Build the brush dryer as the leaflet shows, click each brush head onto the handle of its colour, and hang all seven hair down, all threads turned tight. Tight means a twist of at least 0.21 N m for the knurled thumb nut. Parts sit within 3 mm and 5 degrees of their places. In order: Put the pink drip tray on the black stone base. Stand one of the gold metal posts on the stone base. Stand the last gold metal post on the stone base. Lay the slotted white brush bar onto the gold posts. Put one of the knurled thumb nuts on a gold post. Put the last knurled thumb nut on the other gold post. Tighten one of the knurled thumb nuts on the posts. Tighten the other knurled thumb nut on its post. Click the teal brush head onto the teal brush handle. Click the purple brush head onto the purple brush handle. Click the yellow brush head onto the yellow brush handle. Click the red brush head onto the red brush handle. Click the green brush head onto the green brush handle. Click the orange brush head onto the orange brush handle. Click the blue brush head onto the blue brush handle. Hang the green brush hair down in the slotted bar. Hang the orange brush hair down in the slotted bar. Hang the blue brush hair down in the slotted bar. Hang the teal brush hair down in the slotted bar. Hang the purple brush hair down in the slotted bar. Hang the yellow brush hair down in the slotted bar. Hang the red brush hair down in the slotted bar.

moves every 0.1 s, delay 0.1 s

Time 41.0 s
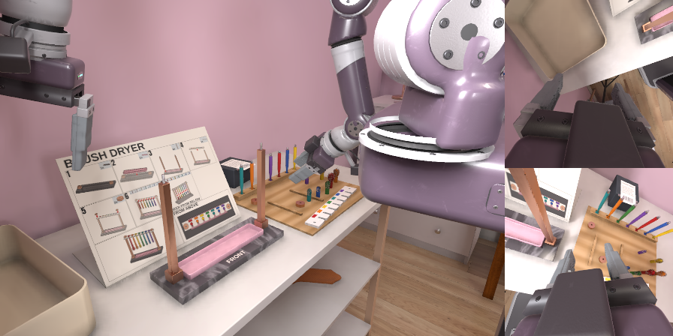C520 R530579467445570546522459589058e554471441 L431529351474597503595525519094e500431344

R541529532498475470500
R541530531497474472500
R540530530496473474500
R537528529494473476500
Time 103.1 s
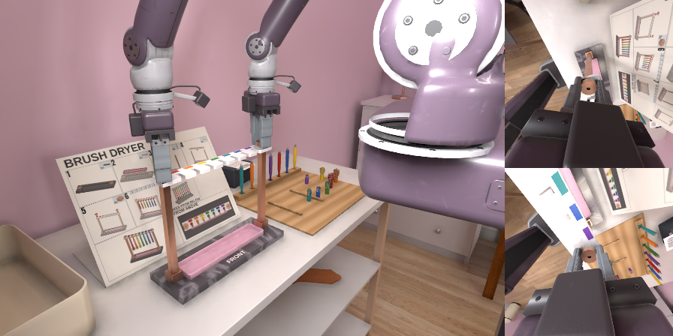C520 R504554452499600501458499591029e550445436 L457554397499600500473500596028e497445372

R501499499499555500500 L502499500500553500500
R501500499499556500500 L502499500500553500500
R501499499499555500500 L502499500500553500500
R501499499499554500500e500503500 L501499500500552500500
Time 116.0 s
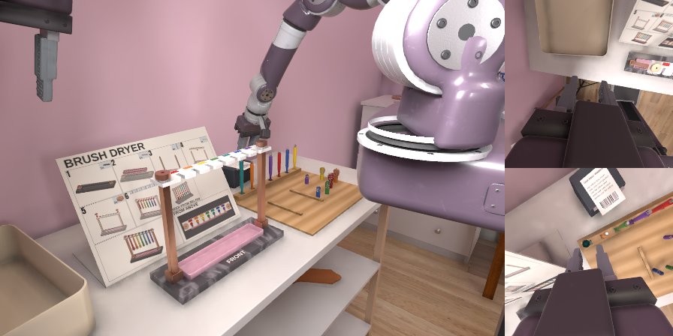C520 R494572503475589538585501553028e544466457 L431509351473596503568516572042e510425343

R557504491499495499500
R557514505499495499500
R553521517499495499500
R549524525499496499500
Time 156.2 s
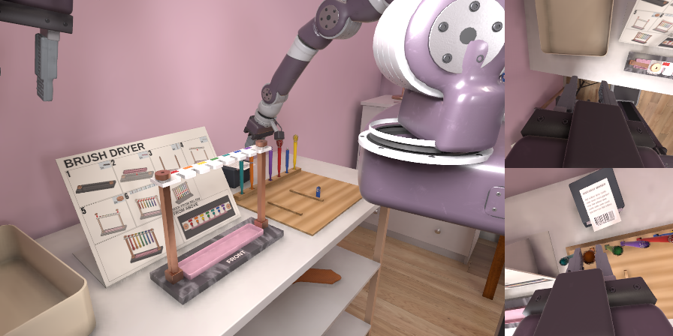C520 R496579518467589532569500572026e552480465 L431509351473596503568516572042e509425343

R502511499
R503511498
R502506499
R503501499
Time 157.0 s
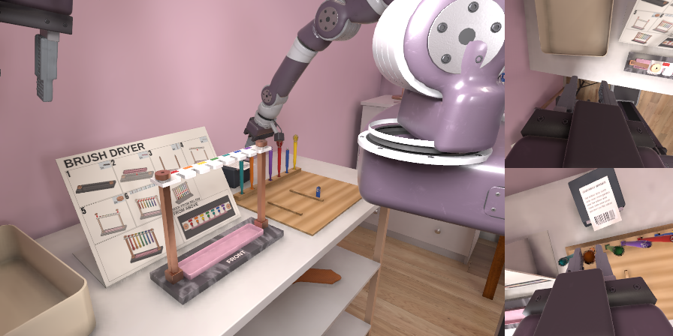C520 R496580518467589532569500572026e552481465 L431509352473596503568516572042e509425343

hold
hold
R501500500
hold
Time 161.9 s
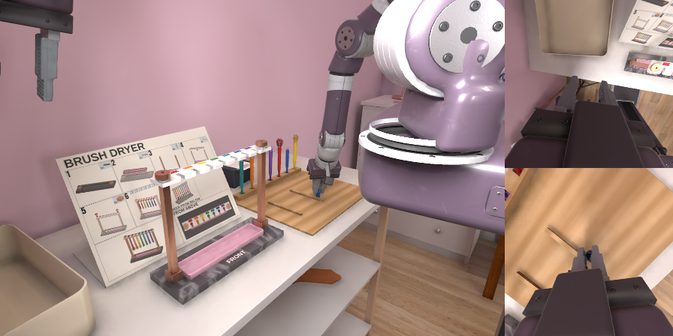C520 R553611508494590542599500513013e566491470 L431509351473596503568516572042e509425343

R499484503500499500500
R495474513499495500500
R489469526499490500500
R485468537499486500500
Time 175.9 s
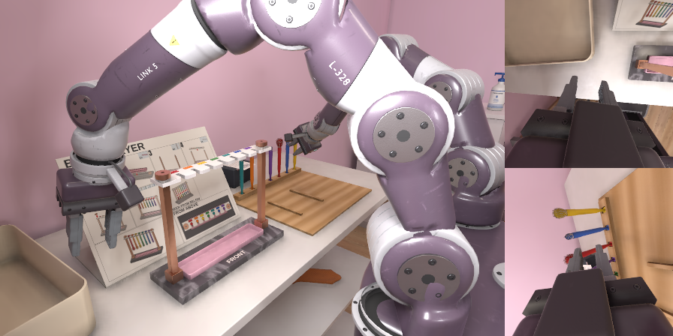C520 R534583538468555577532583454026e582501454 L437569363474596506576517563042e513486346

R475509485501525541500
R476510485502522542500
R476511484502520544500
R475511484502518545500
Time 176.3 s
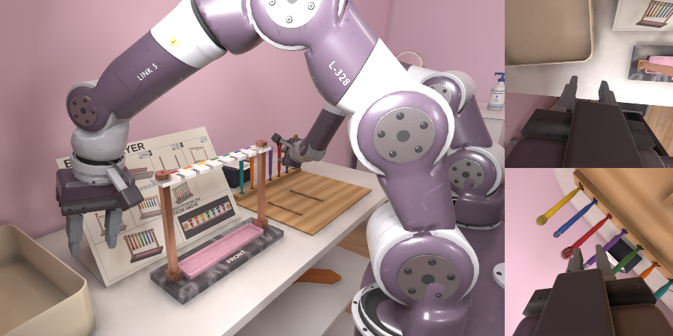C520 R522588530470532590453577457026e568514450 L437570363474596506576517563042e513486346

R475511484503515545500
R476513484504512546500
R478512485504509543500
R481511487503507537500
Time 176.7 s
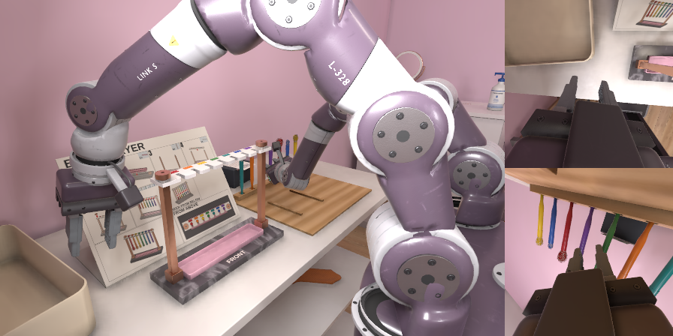C520 R512593524474513596412536471026e560526448 L437570363474596507576517563042e513486346

R487508490502505527500
R494504494502502516500
R497502497501501509500
R497501498501501507500
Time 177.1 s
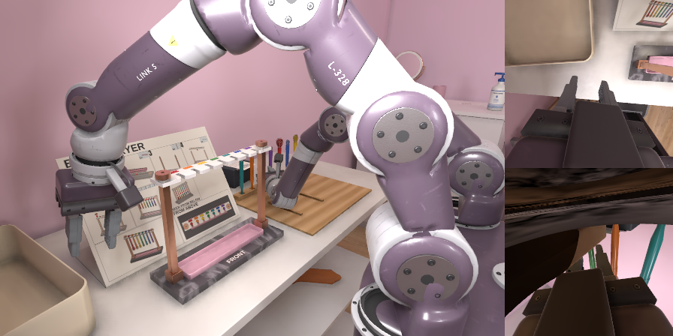C520 R507596521477501597403504477026e553538444 L437570363474596507576516563042e513486346

hold
R500500499500500502500
hold
hold
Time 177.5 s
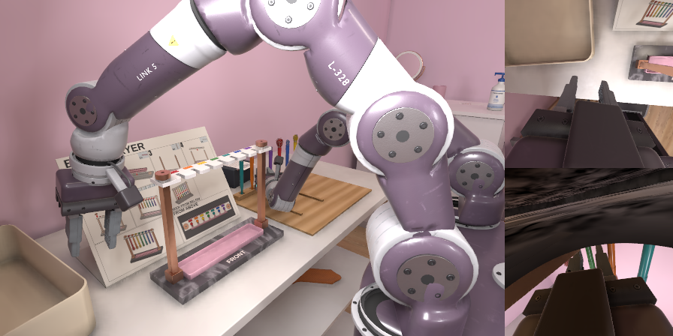C520 R506597520478500598402498478026e552540444 L437570363474596507576516563042e513486346

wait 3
R502500501
hold
R501499501
hold
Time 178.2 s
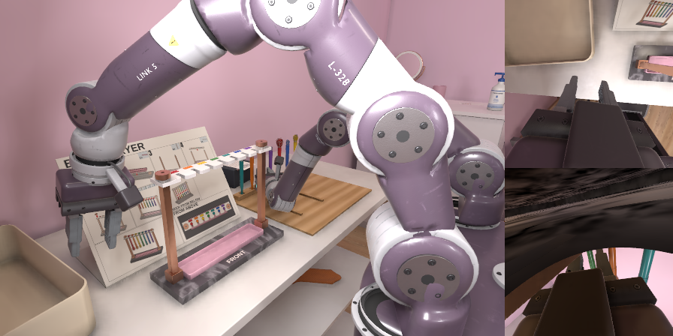C520 R507597520478500598402498478026e552540444 L437570363474596507576516563042e513486346

hold
R500500506
R499500513
R499500515
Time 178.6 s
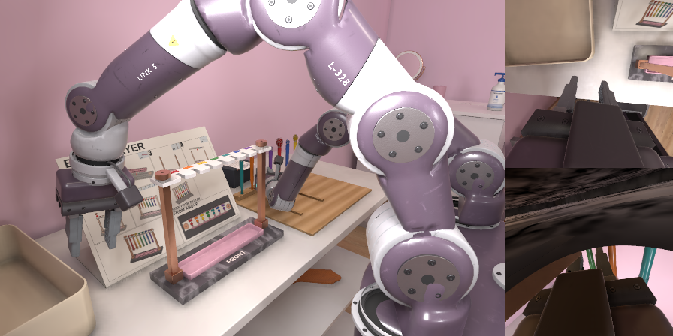C520 R506597522478500598402498478026e552541445 L437570363474596507576516563042e513486346

R499499513
R499499510
R500500507
R500499504
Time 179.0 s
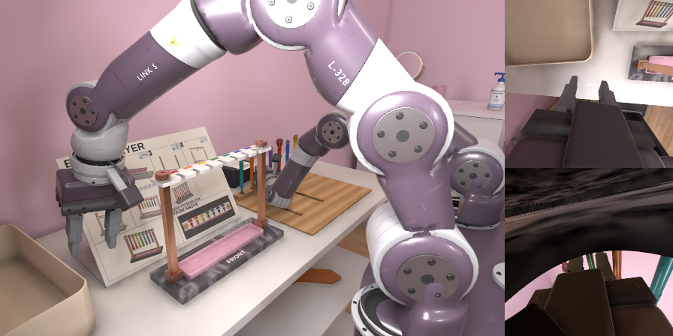C520 R505597527478500598402499478026e553543448 L437570363474596507576516563042e513486346

hold
hold
hold
hold
R502499500500500500474
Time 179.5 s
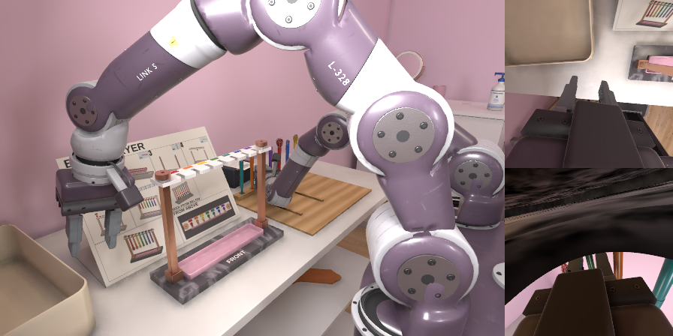C520 R505597528478500598402499478026e553543448 L437570363474596507576516563042e513486346

hold
R501499500
hold
R501498500
R501495500
R501490499
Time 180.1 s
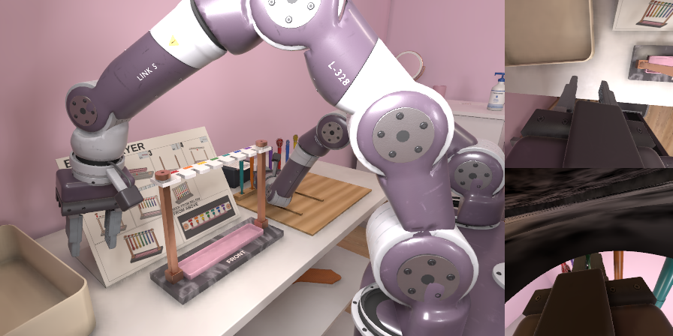C520 R505597529478500598402499478011e553542448 L437570363474596507576516563042e513486346

R501485499
R502480497501500499500
R506474485501500497500
R510467470502499494500
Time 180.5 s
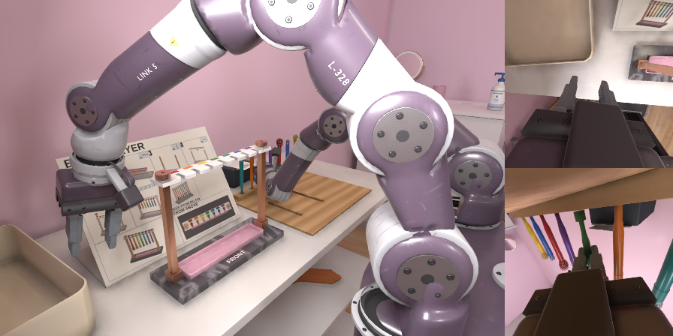C520 R505591528478500597403499478011e554538447 L437570363474596507576516563042e513486346

R515463460504498488500
R519463456505497483500
R520462454506497480500
R520461454507497479500
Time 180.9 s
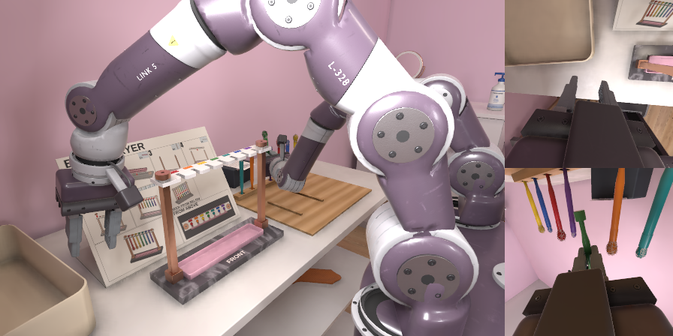C520 R511577512474499596405517474011e559520438 L437570363474596507576516563042e513486346

R519463453507497478500
R518465452508496476500
R516466451510495473500
R513467449511495471500
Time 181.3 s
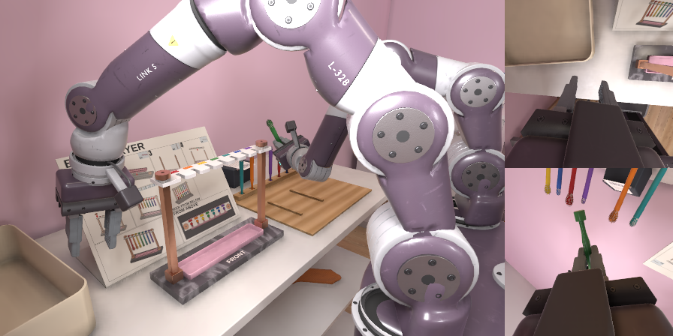C520 R519562491467499594418550472011e570502424 L437570363474596507576516563042e513486346

R510470446513494468500
R507473445515493466500
R503476443518493463500
R499479442521492460500
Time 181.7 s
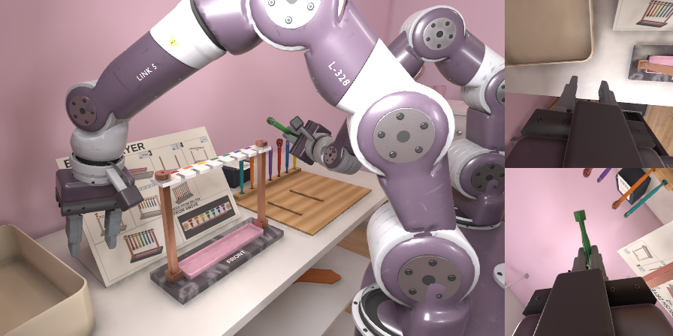C520 R523549467458499591453586479011e582490411 L437570363474596507576516563042e513486346

R494484442523491458500
R490490444525491458500
R485498448527491459500
R479505452529491459500
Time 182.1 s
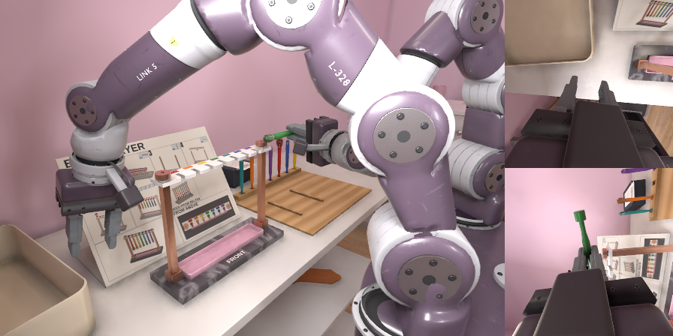C520 R521543442446499584513599509011e588485402 L437570363474596507576516563042e513486346

R473513457530490460500
R468521463530490462500
R466527473528491468500
R465531483524492473500
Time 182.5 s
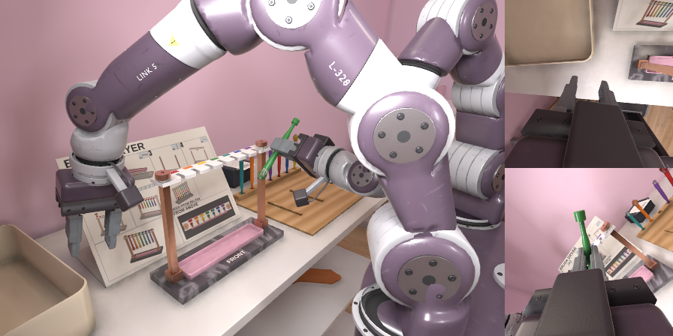C520 R510548423435499576559562552011e579489393 L437570363474596507576516563042e513486346

R466533490521493478500
R469532494518494481500
R471530497515495483500
R473526500513496486500
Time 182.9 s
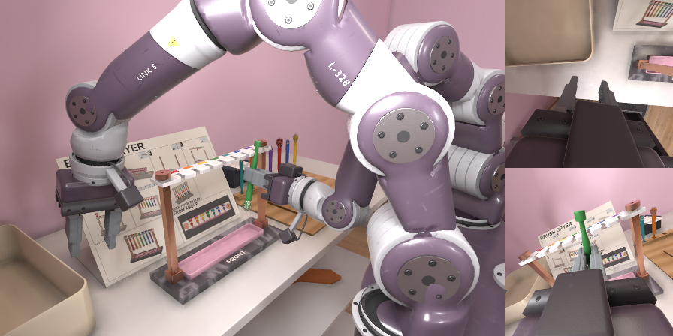C520 R494563418427499569568515572011e562503388 L436570363474596507576517563042e513486346

R479516504508497492500
R486506507
R494500506
R498499503
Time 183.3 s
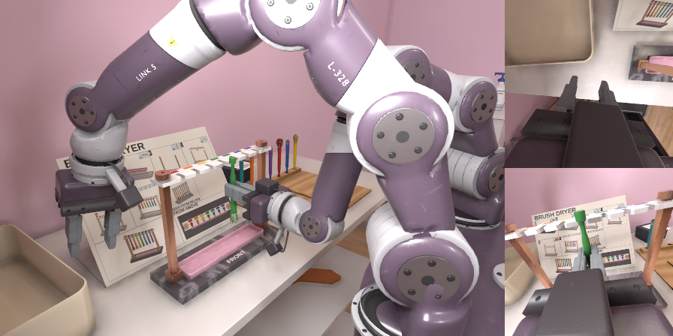C520 R486569419425499567566502575011e557507390 L436570363474596507576516563042e513486346

hold
hold
hold
R497499504
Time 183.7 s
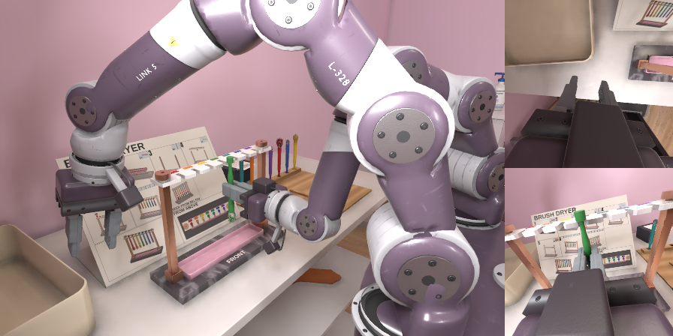C520 R485569420425499566566502575011e557507390 L437570363474596507576516563042e513486346

R493499509
R491499510
R491500510
R492499509
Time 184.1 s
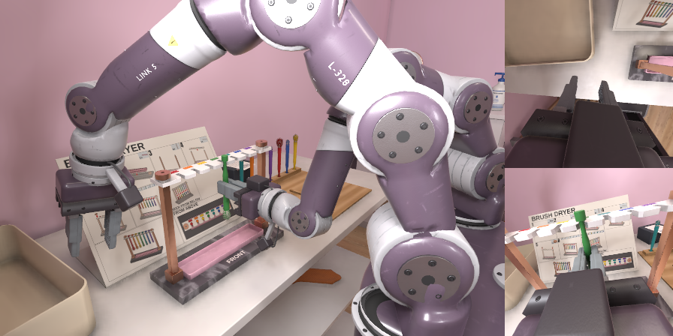C520 R480569424425499566566502575011e555509393 L436570363474596507576516563042e513486346

R493499508
R496502504
R499504501
hold
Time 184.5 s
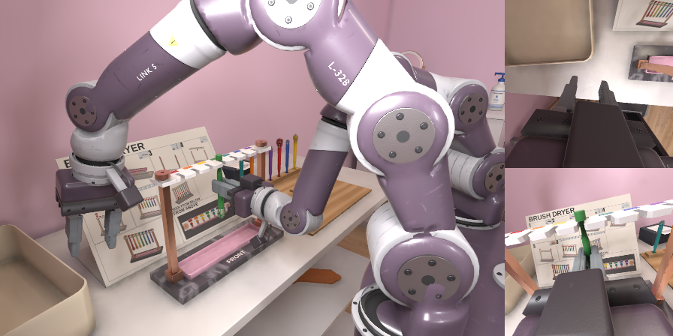C520 R478570426425499566566502575011e553510395 L437570363474596507576516563042e513486346

R502501500
hold
hold
R502501500500500500515
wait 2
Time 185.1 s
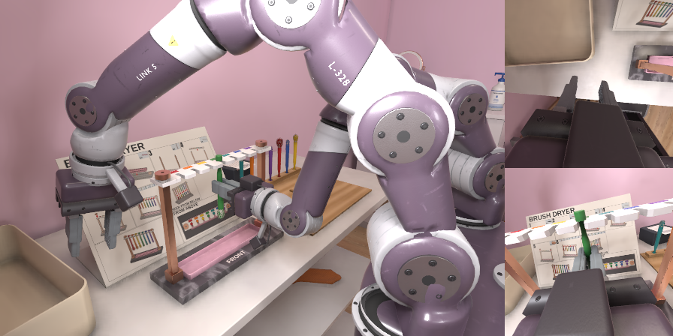C520 R478570426425499566566502575026e553510395 L437570363474596507576516563042e513486346

hold
R505499497
R512499491
R521499488503499498500
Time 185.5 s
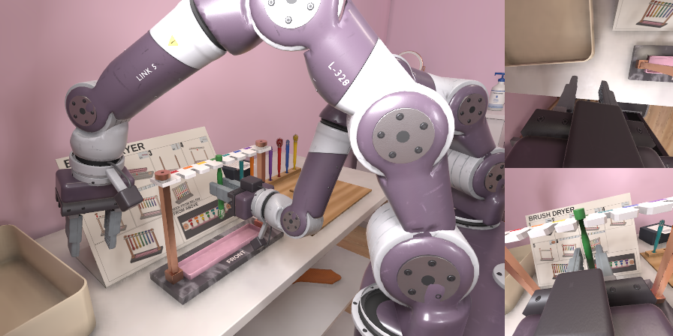C520 R479570426425499566566502575026e553510394 L436570363474596507576516563042e513486346

R531500489508498494500
R536502504517495487500
R536505528529492478500
R534509544537490473500
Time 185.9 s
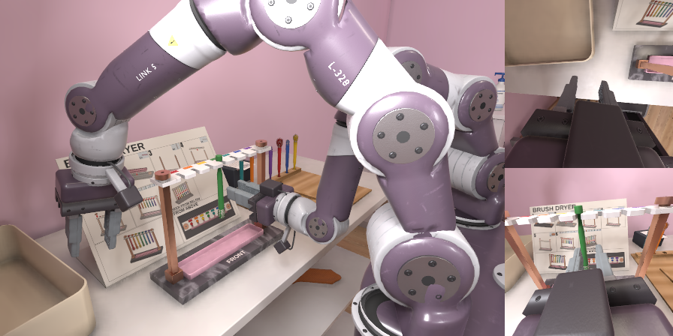C520 R490571423422498563562485577026e557507392 L437570363474596507576516563042e513486346

R534511548539490473500e492504552 Le500501500
R535511548541490474500
R535512546541490477500
R533513547542489479500
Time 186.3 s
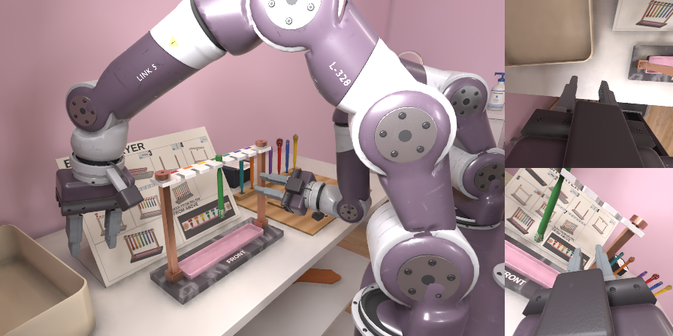C520 R504575443413499549533424556026e555508414 L436570363474596507576516563042e513486346

R527513550544489480500
R515513552545489483500
R502514554545489485500
R493515555546489486500
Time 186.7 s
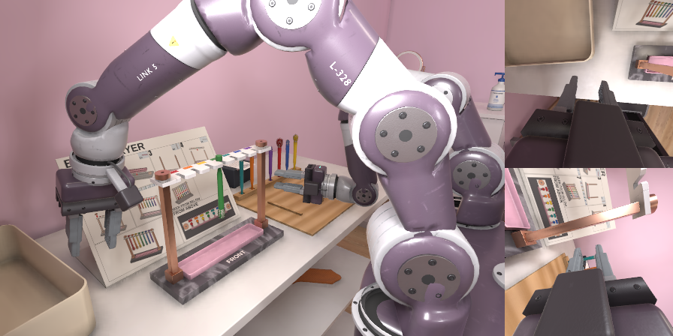C520 R515581464406498533501400498026e566514448 L437570363474596507576516563042e513486346

R488515556547489487500
R487515554544490490500
R488514552543490492500
R490514547539491494500
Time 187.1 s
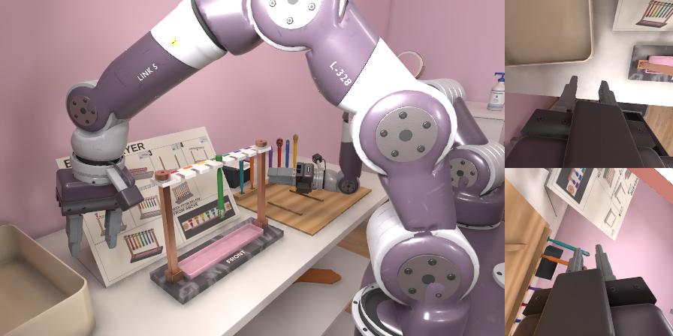C520 R510588488401498516491425434026e576523466 L437570363474596507576516563042e513486346

R491512541534493496500
R491511536530494497500
R492510533528495498500
R493508526523496499500
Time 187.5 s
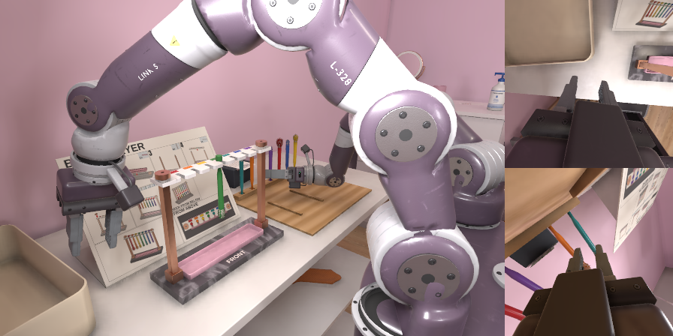C520 R506594506400499502498470405026e580535475 L437569363474596507576517563042e513486346

R495505519516497499500
R496503512510499499500
R497502509507499500500
R498500506505499500500
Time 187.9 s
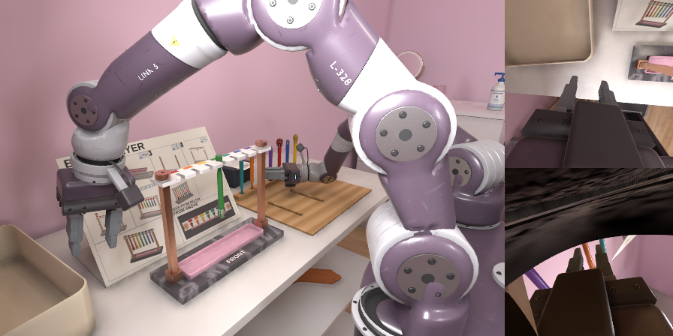C520 R504597515400501497503496400026e581543478 L437569363474596507576517563042e513486346

hold
hold
R500499499500501500500
hold
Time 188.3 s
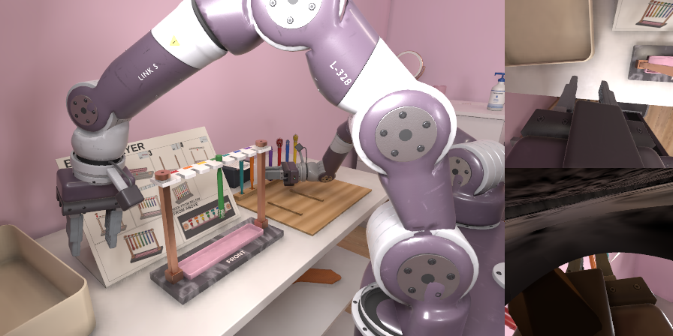C520 R503598517400501496504501400026e581545479 L437569363474596507576517563042e513486346

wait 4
R500499499
hold
hold
hold
R494498499
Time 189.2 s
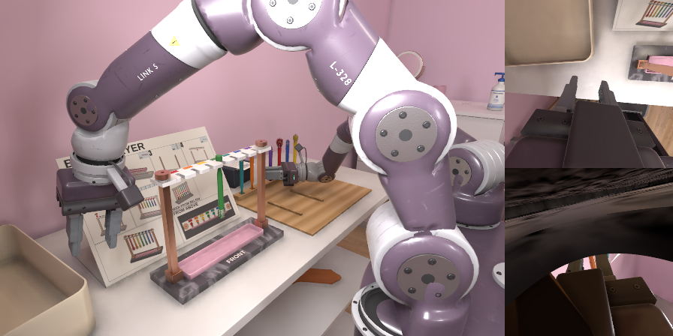C520 R503598517400501496504501400026e580545478 L437569363474596507576517563042e513486346

R488498498
R486498498
R488498499
R491498499
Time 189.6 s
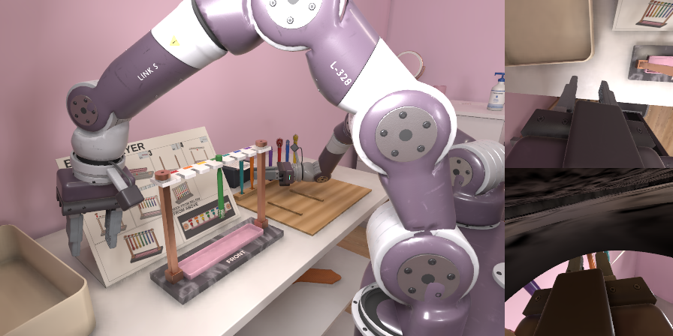C520 R498597516400501496504501400026e578546478 L437570363474596507576517563042e513486346

R493498499501500501500
R497499499
hold
hold
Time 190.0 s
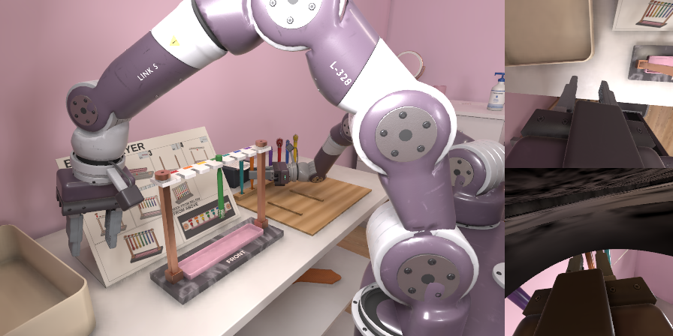C520 R495597516400500496504502400026e576547477 L437570363474596507576517563042e513486346

hold
R501499499500500500474
hold
hold
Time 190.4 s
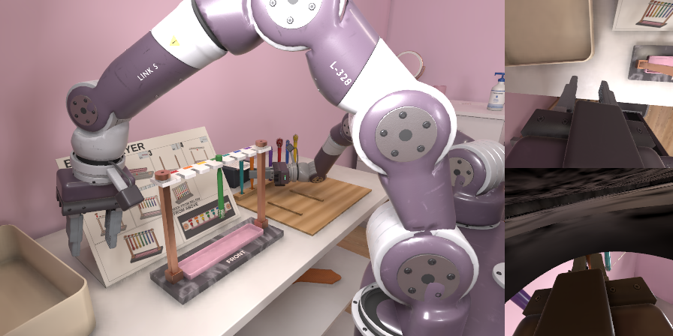C520 R495597516400500496504502400011e576547477 L437570363474596507576517563042e513486346

hold
R500496500
R500492500
R501487499
R501483499
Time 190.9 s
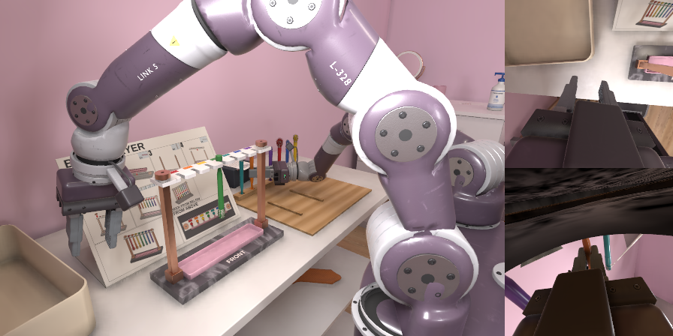C520 R495595516400500496504501400011e576545477 L437570363474596506576517563042e513486346

R507478495497501500500
R519474487491502500500
R526475474481504501500
R524480458470506502500
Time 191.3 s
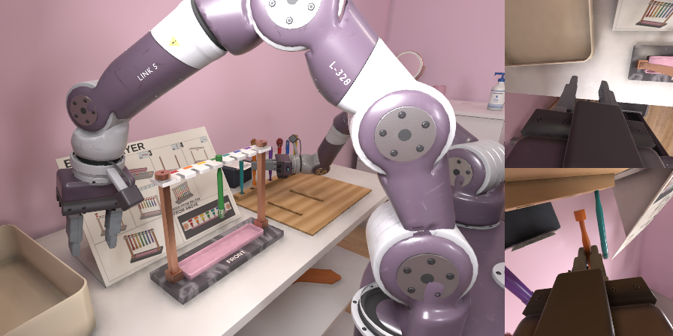C520 R499588514400500499501495400011e578535475 L437570363474596506576516563042e513486346

R519485447463507503500
R518488444461508503500e496466477 Le499502500
R518489445462508505500
R519489446462508506500
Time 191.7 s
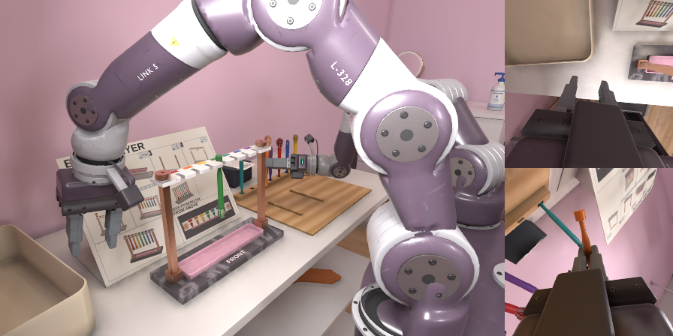C520 R508581494401500511491447416011e579518465 L437569363474596507576516563042e513486346

R519490445461508508500
R519490444461508510500
R512490444461508511500
R503491445460509513500
